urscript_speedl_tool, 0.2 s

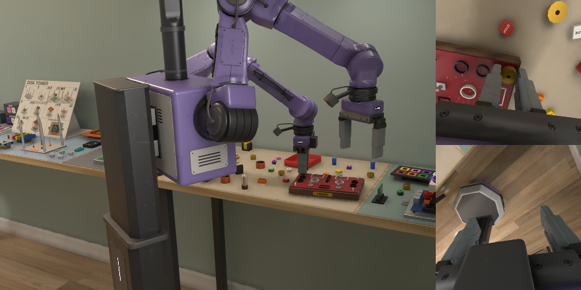R 335 356 1144, 0 100 0, 51 0 -86, 94. L 264 550 1566, 0 100 0, 37 0 93, 24. Base. Camera 600, -1 28 96, 100 5 0

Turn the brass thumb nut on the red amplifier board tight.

speedl(in_tool([0.000, 0.000, 0.000, 0.00, 0.00, 0.00]), a=5) # right
rq_move(0) # right
speedl(in_tool([-0.001, -0.001, 0.000, -0.01, 0.01, 1.40]), a=5) # left
rq_move(255) # left
set_base([0.000, 0.000, 0.00])
